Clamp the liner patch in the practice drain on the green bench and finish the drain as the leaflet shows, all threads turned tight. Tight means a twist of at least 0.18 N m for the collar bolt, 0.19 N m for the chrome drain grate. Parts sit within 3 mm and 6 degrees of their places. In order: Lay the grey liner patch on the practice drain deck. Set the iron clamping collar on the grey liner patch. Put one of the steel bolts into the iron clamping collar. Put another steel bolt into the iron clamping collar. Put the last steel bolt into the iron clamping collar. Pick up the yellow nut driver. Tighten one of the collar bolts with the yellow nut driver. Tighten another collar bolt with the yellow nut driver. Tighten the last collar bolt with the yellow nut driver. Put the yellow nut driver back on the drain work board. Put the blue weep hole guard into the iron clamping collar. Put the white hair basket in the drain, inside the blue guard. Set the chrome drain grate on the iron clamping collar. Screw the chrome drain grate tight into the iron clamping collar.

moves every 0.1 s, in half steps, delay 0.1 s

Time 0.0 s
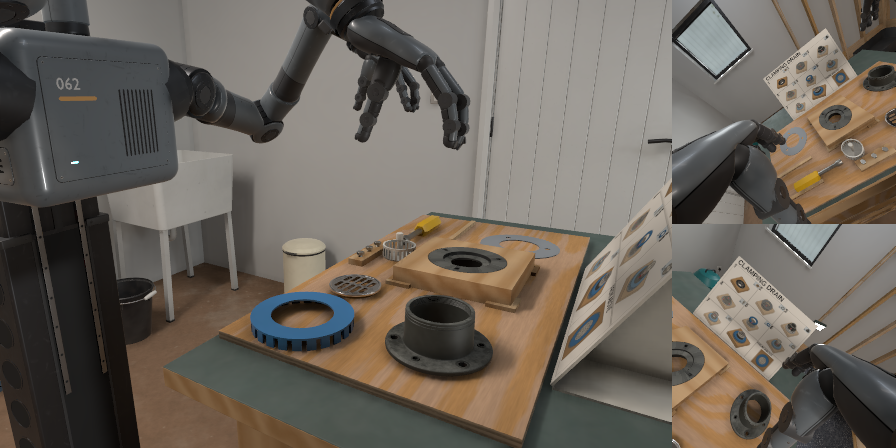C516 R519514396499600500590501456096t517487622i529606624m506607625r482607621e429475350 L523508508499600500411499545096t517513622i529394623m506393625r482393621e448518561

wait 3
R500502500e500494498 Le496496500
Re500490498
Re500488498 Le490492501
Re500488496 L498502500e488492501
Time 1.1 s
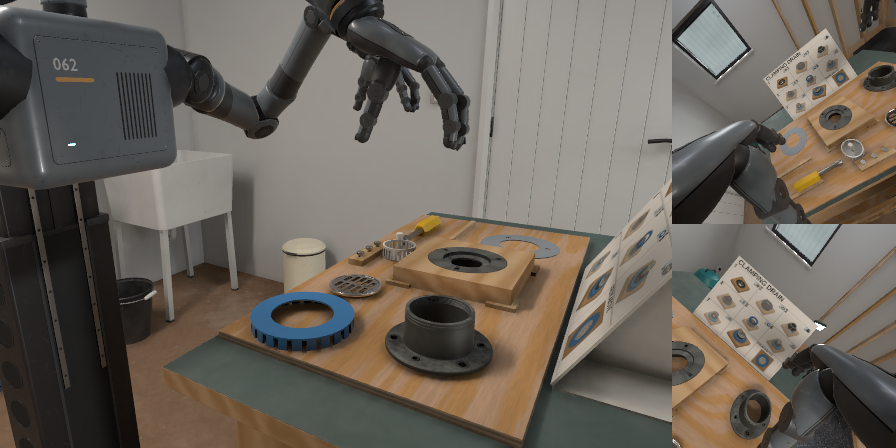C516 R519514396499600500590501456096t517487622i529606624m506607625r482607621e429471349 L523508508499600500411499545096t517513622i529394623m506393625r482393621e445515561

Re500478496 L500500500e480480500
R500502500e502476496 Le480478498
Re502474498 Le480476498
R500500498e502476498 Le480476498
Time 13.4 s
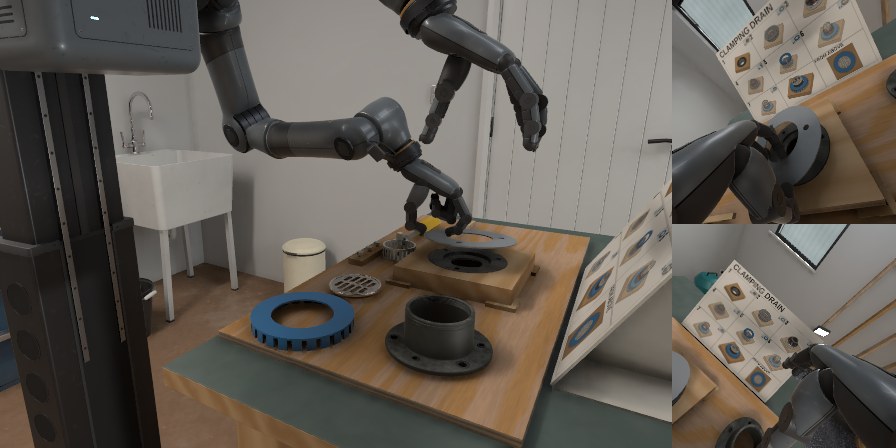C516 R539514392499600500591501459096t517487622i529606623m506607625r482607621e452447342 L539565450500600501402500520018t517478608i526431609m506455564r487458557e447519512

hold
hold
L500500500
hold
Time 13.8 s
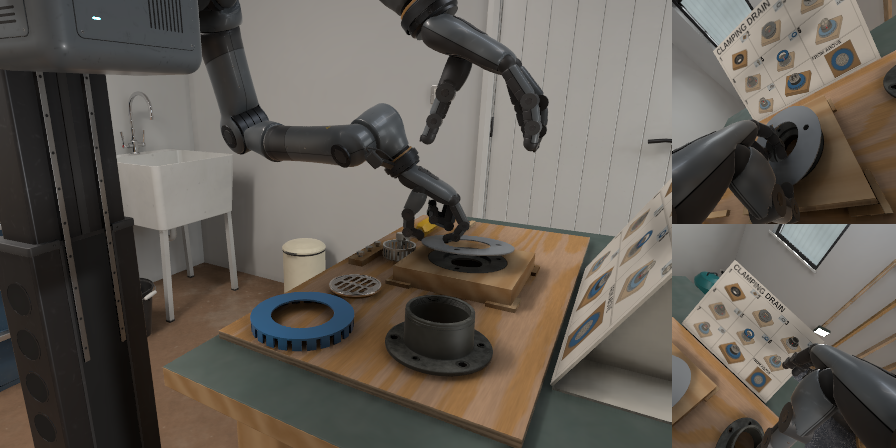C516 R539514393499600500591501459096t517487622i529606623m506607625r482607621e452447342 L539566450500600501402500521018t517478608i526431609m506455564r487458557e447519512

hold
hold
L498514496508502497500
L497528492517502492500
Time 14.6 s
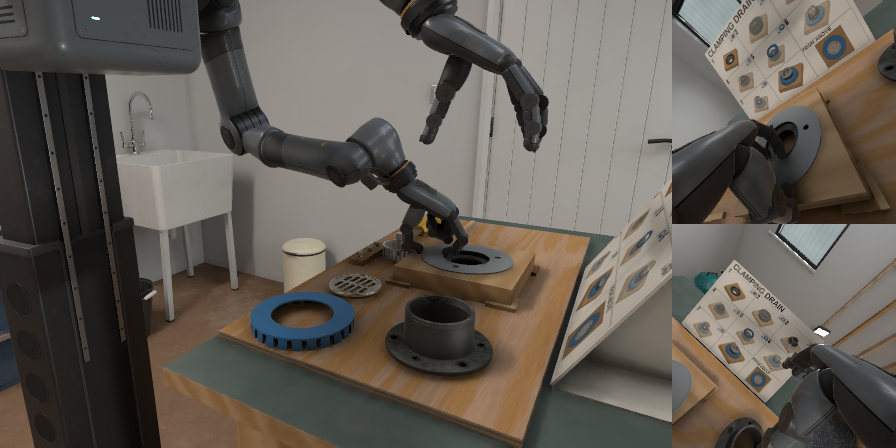C516 R539514392499600500591501459096t517487622i529606623m506607625r482607621e452447342 L539572449504600509403502522018t517478608i526431609m506455564r487458557e447520510

hold
L500502500
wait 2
L500496500
L500494500500498500500
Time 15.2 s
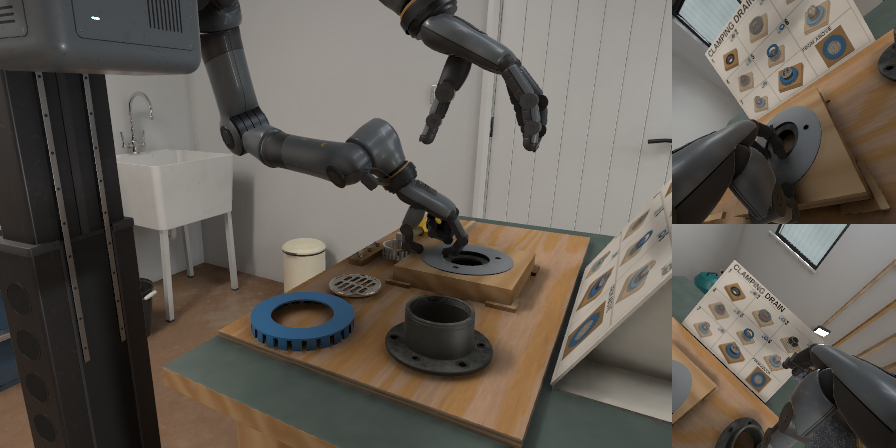C516 R539514392499600500591501459096t517487622i529606623m506607625r482607621e452447342 L539572449504600509403502522018t517478608i526431609m506455564r487458557e447520509

L502498500
L502504500
L500506500
hold
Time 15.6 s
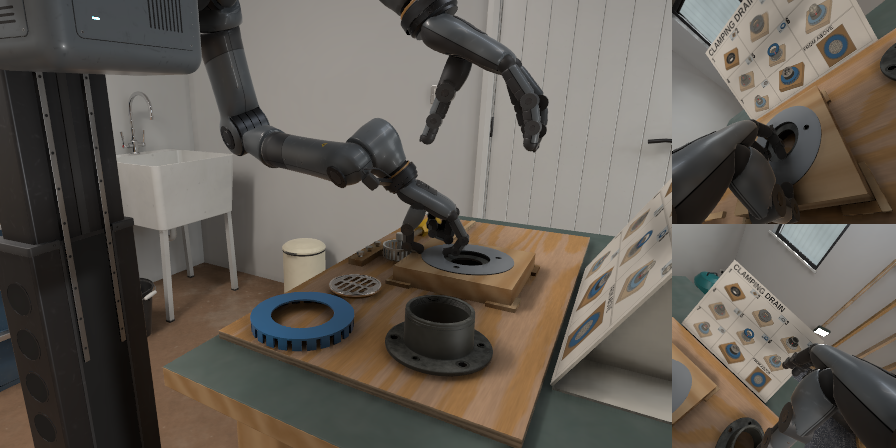C516 R539514392499600500591501459096t517487622i529606623m506607625r482607621e452447342 L539572449504600509402502521018t517478608i526431609m506455564r487458557e448520509

hold
L500502500
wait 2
Lt501498499i500503499
L500500500t500501500i500501500
Li500499500
Lt500502500i500498500
Lt500503500i500497500
L498496500t500504500i500496500
L498482500t500507501i501493500m500501504r500501503
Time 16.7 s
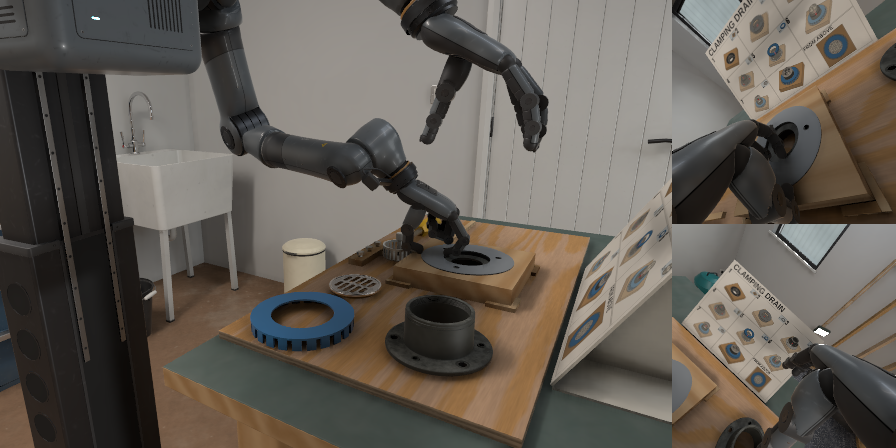C516 R539514392499600500591501459096t517487622i529606623m506607625r482607621e452447342 L539572449504600509402502521021t517480608i526429609m506455564r487458557e448520509

L500468500t500504500m500501507r500501505
L500456500m500501507r500501505
L500452502m500500506r500501506
L500468502m500500504
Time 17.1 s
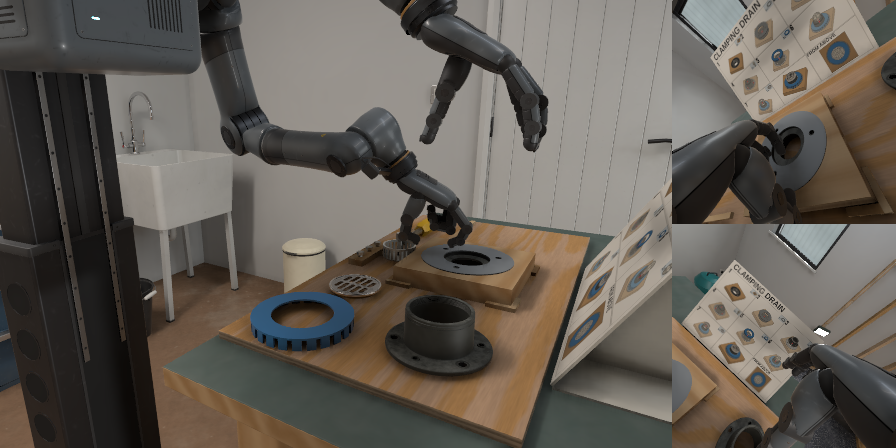C516 R539514392499600500591501459096t517487622i529606623m506607625r482607621e452447342 L539566449504600508402502521029t517485608i527422609m506457570r487459562e448520510

L500488500m500500503r500500503
Lr500500502
hold
hold
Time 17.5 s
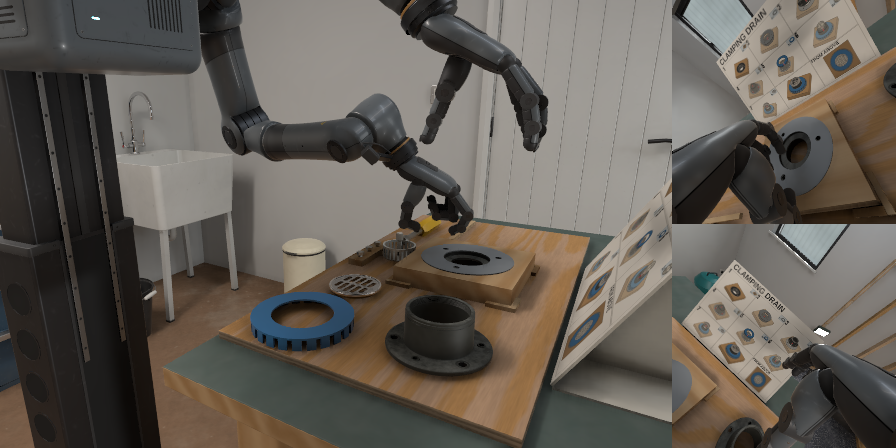C516 R539514392499600500591501459096t517487622i529606623m506607625r482607621e452447342 L539562449504600509402502521029t517485608i527422609m506457574r487460567e448520510

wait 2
Lt500500501i500499502m500500501
Lt500504507i500493509m500499512
Lt500513514i501483515m500490532
Lt500523513i502478512m500461546
Lt500523506i501484505m500440536
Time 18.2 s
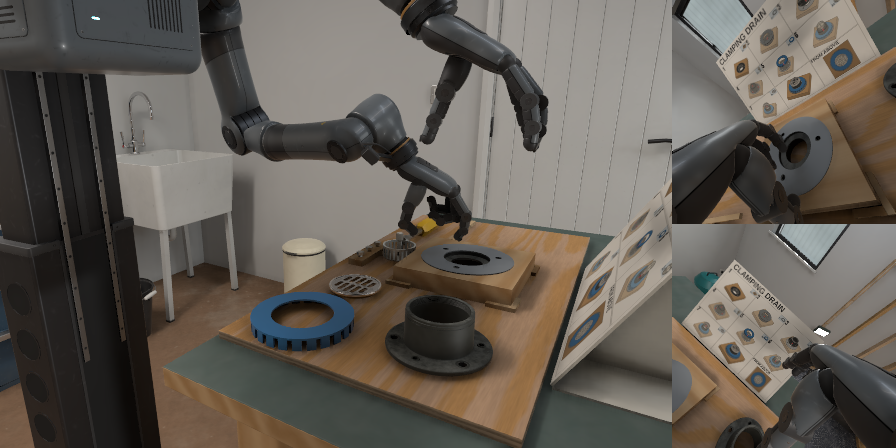C516 R539514392499600500591501459096t517487622i529606623m506607625r482607621e452447342 L539562449504600509402502521056t516498621i528404624m506446607r487460567e448520510

Lm500455518
Li500496499m500473502
Lm500488499
Li500497499
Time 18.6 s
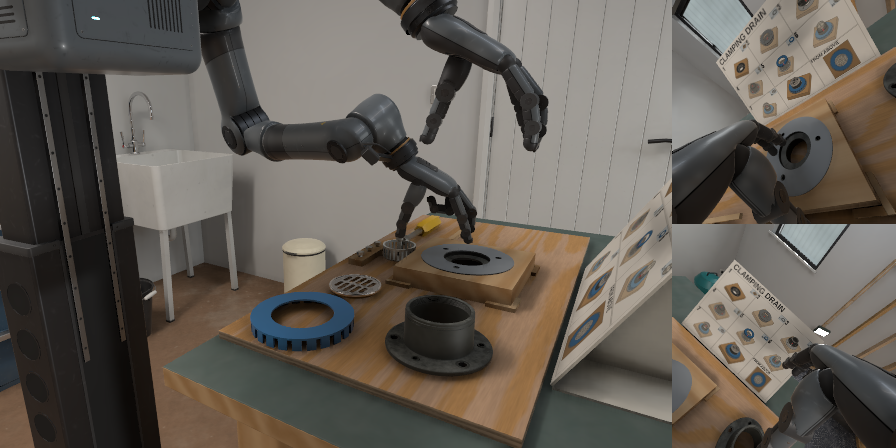C516 R539514392499600500591501459096t517487622i529606623m506607625r482607621e452447342 L539562449504600509402502521096t516512622i529395624m506399625r487460567e448520510

R496498498 L498498498500502500500t500497502i500503501m500500499
R476494482500498500500 L494484475500520502500t500497501i500503501m500502500
R449488461500496500500 L489468445500542504500
R425482441500494500500 L484470412499568506500
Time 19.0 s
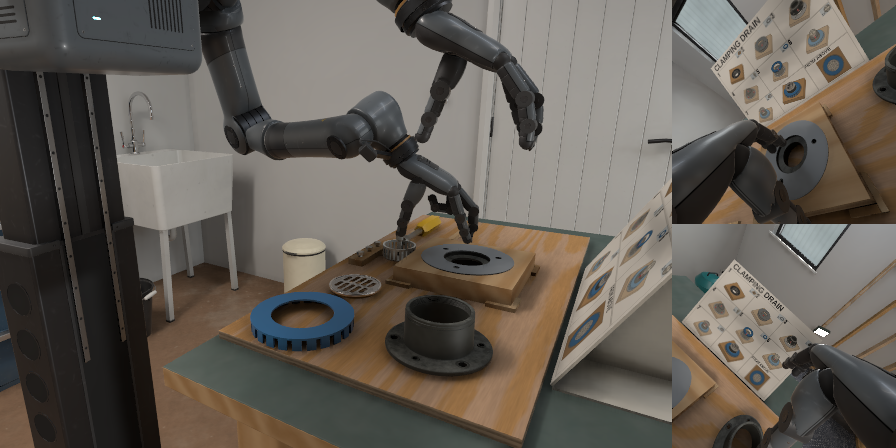C516 R534512389500600500592500460096t517487622i529606623m506607625r482607621e448446337 L538559444503600508407500536096t517510622i529398625m506396624r487460567e451519511

R408478427500492500500 L478482388499588506500
R401476423500490500500 L477492375499596506500
R401476423500490502500 L478496373499598508500
R400476425500492502500 L477498375497600508500
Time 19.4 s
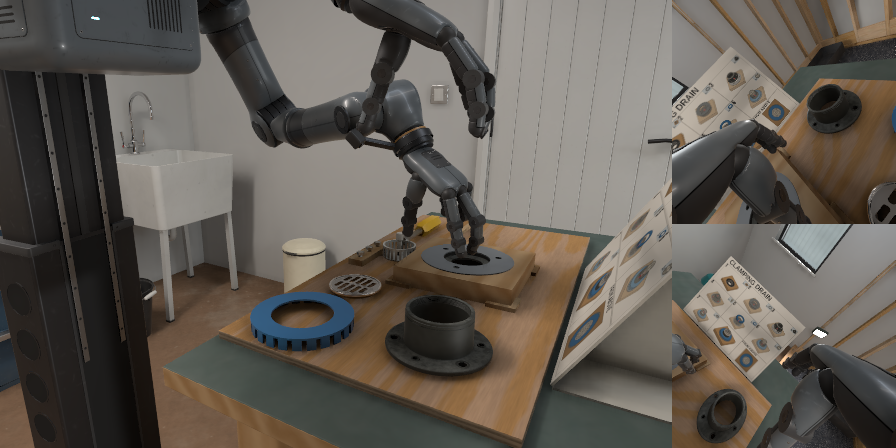C516 R514507373500600500594500466096t517487622i529606623m506607625r482607621e426440321 L534556418503600506449496586095t517509623i529399625m506396624r487460567e470513508

R404476427500492500500 L477498377495600506500
R404476427500492500500 L477498375495600506500
R408476429500492502500 L477498377497596506500
R421480439502492502500 L481498400498578504500
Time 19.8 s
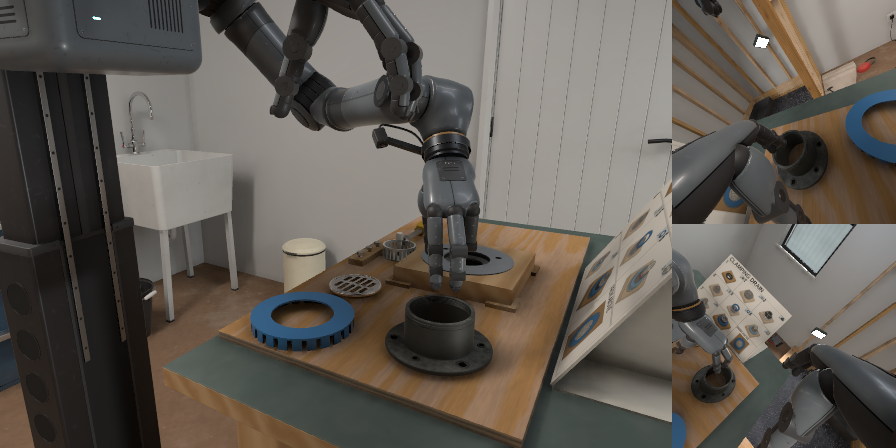C516 R497503359501600499596499471096t517487622i529606623m506607625r482607621e404435316 L531557396501600502510497599095t517509623i529399625m506396624r487460567e486505496

R438484452502494502500 L485498424496560504500
R466492475 L492498461496534502500
R490496495 L497498488
hold
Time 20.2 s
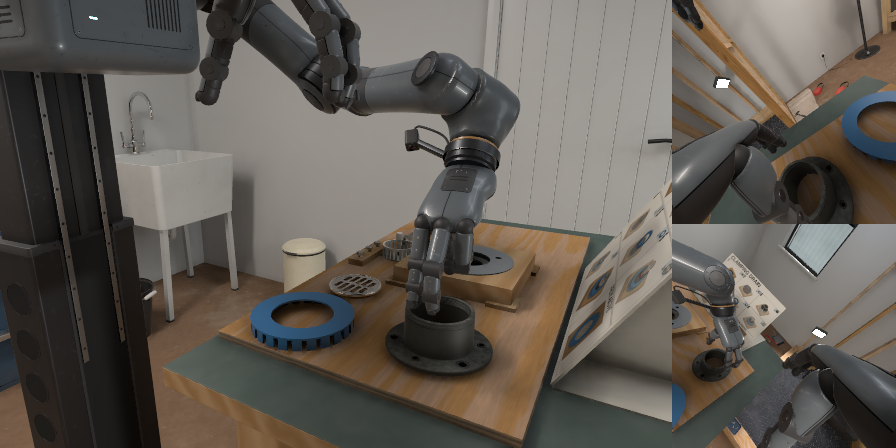C516 R485500350500600500597500474096t517487622i529606623m506607625r482607621e385429318 L528556382500600500545500589095t517509623i529399625m506396624r487460567e495496475

R504498502498500500500
hold
R498500498
hold
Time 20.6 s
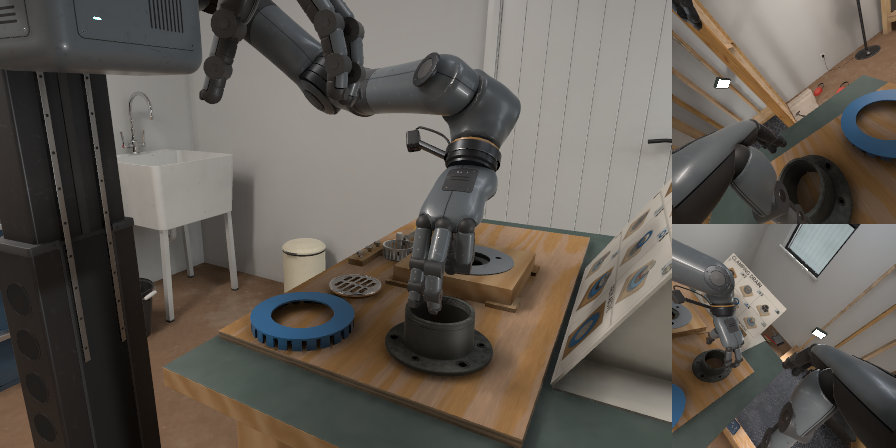C516 R486500351500600500597500475096t517487622i529606623m506607625r482607621e385429317 L528557382500600500545500589095t517509623i529399625m506396624r487460567e494496475

hold
hold
L502500502
hold
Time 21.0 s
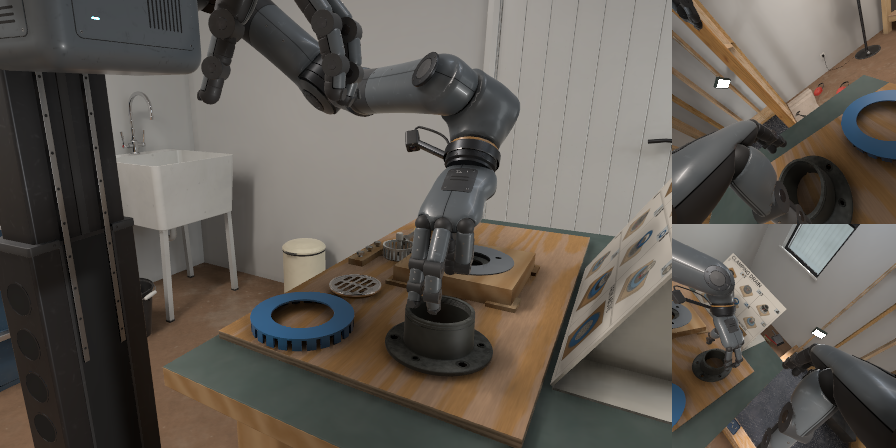C516 R486500351500600499597500475096t517487622i529606623m506607625r482607621e385429317 L528557382500600500545500589095t517509623i529399625m506396624r487460567e494496475

L502508500
L502526502
L503542506
L505550507
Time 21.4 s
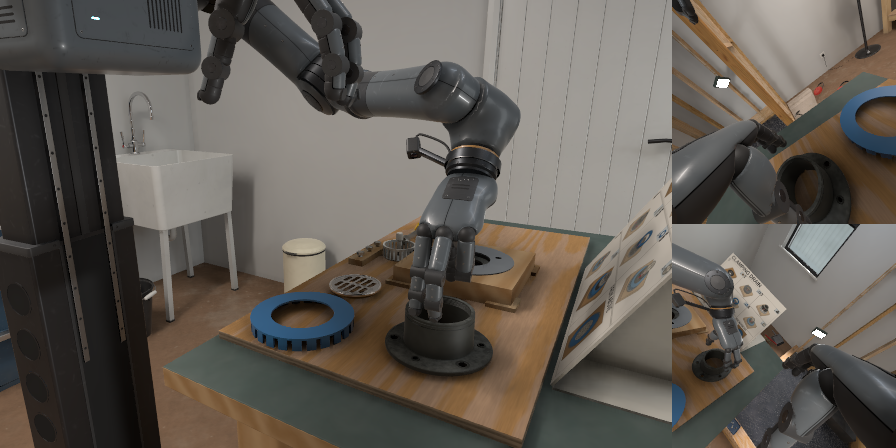C516 R486500351500600500597500475096t517487622i529606623m506607625r482607621e385429317 L529560383500600500545500589095t517509623i529399625m506396624r487460567e494496474

L506546505
R500500500 L502534502
L500520500
Li500498499
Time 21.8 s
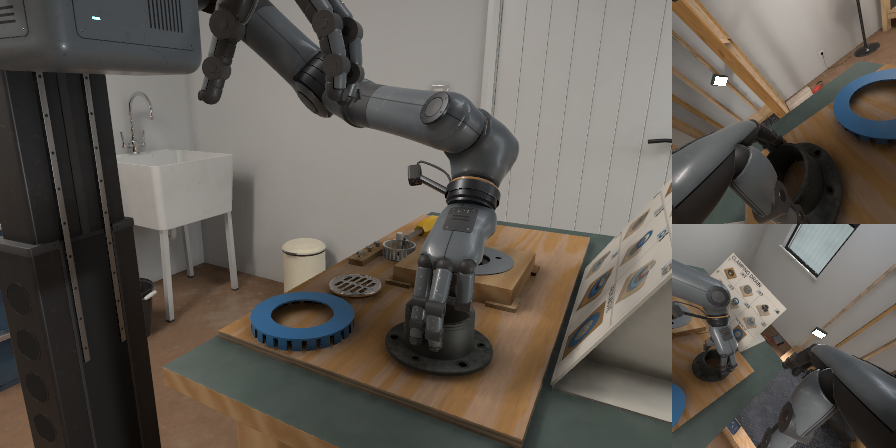C516 R486500351500600500597500475096t517487622i529606623m506607625r482607621e385429317 L529569383500600500545500589096t517509623i529398625m506396624r487460567e492497471

L500502502
hold
Li500497499
Lt500494501m500503500
Lt500491501i500498499m500505500
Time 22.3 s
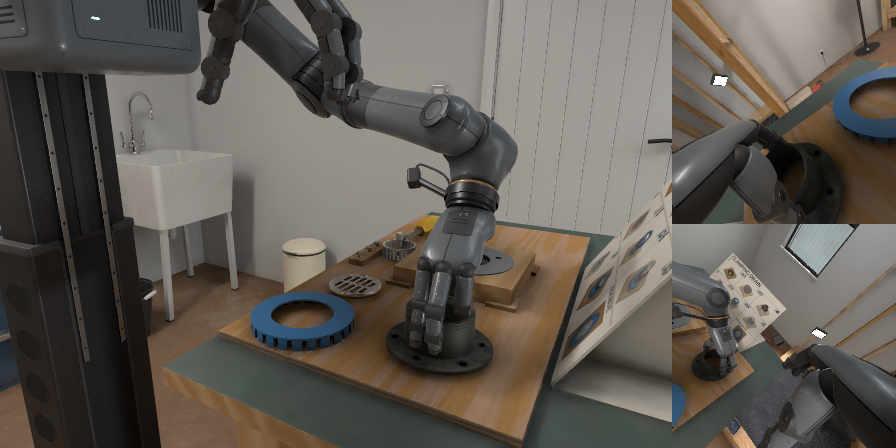C516 R486500351500600500597500475096t517487622i529606623m506607625r482607621e385429317 L529569383500600500545500589095t517509623i529399625m506396624r487460567e492497471

Lm500505500
Lt500496500m500505500
Lt500501500m500505500
Lm500505500
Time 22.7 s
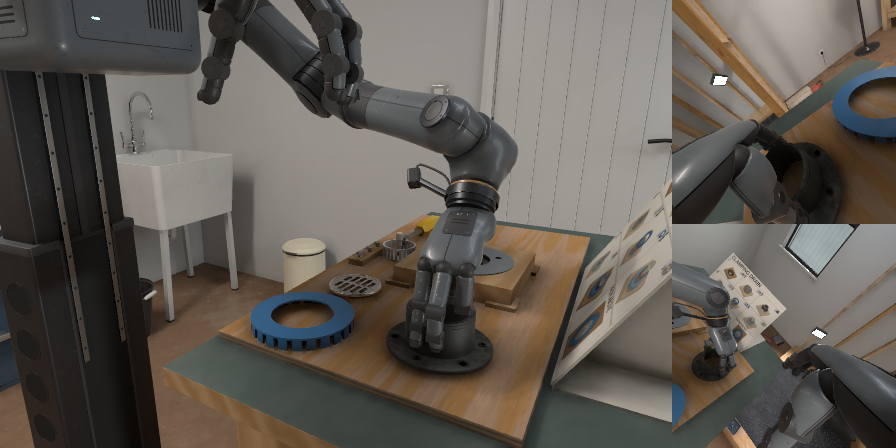C516 R486500351500600500597500475096t517487622i529606623m506607625r482607621e385429317 L529569384500600500545500589086t517503623i529399625m506402624r487460567e492497471

Lm500505500
Lm500505500
Lm500505500
Lt500494501i500499500m500502500
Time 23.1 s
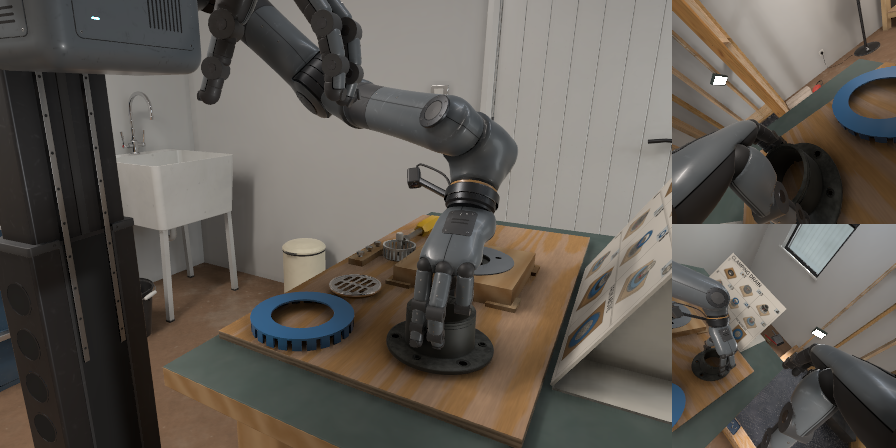C516 R486500351500600500597500475096t517487622i529606623m506607625r482607621e385429317 L529569383500600500545500589084t516505623i528400625m506408624r487460567e492497471

Lt501479502i500506502m500507500r500500498
Lt501466500i499513502m500514498r500500497
Lt502462499i499516503m500518498
Lt502464498i499513502m500519497r500500497
Li499513501m500520497r500500497
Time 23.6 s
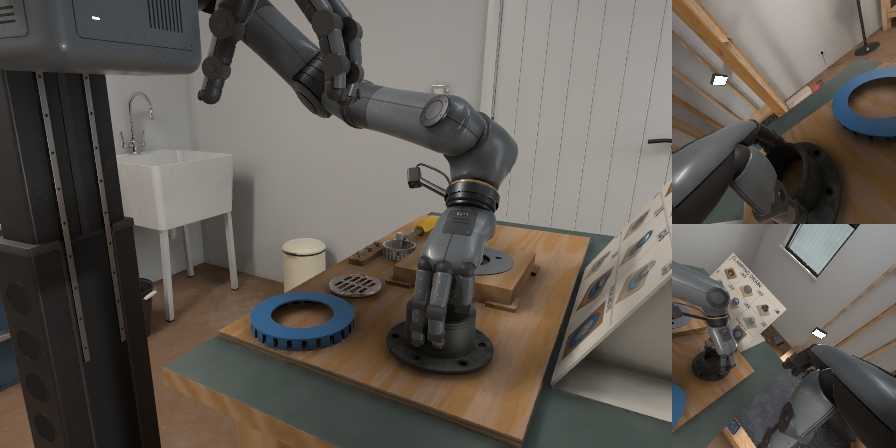C516 R486500351500600499597500475096t517487622i529606623m506607625r482607621e385429317 L529569384501600500545500589077t516500624i528404626m506408624r487460564e492497471

Li499515502r500500497
Lr500500497
hold
Lt503462498i499514502m500517498r500499497
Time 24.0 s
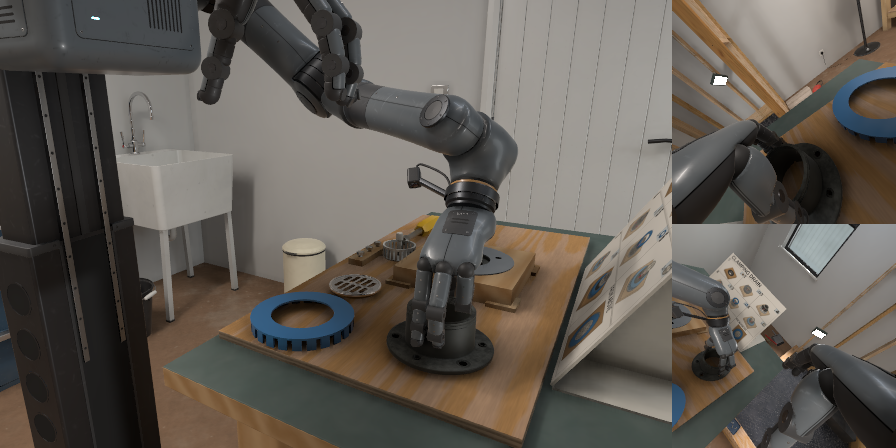C516 R486500351500600500597500475096t517487622i529606623m506607625r482607621e385429317 L529569383500600500545500589079t516502624i528403626m506409624r487460561e492497471

L500500500
L500486500
L500470502i499514502r500499498
L506438517500490500500
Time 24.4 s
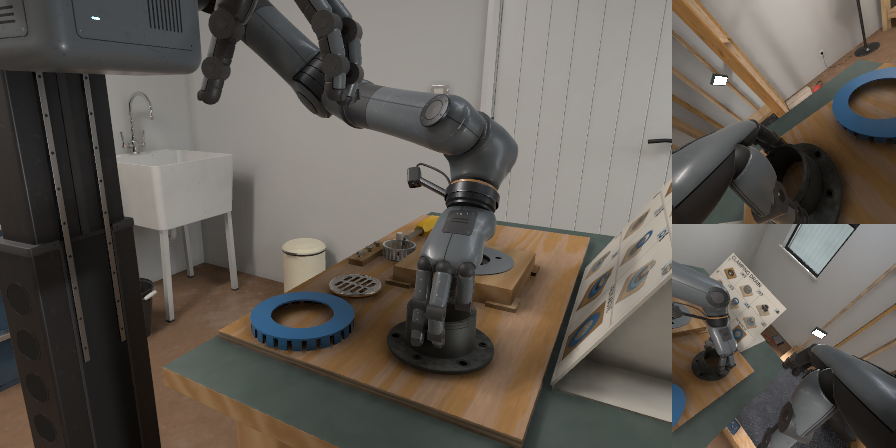C516 R486500351500600500597500475096t517487622i529606623m506607625r482607621e385430318 L529569384500600500545500589079t516502624i528403626m506409625r487459558e492497472

L514416539500478500500
L527426573500460500500
L537454600498442500500
R498498504500500500500 L544482616498434500500
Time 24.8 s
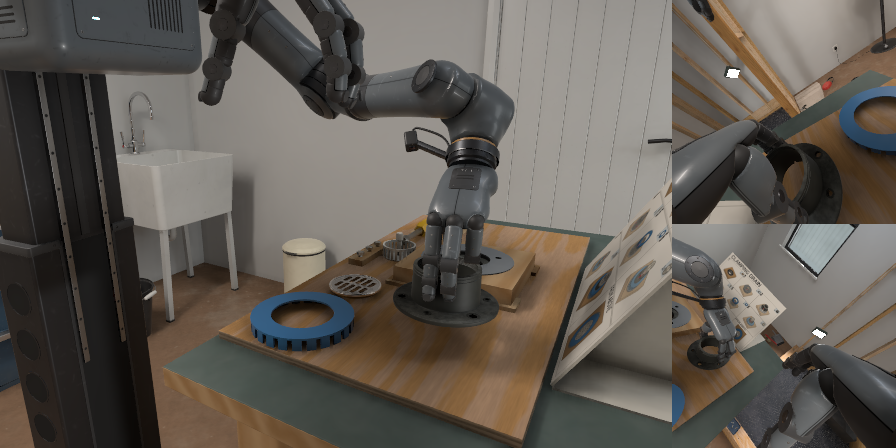C516 R486500350500600500597500475096t517487622i529606623m506607625r482607621e385429318 L534555394500600500524500597079t515502624i528403626m506409625r487458556e492500492

L546492615500434500500
L548494615500432500500
L544494611500434500500
L542496612500434500500
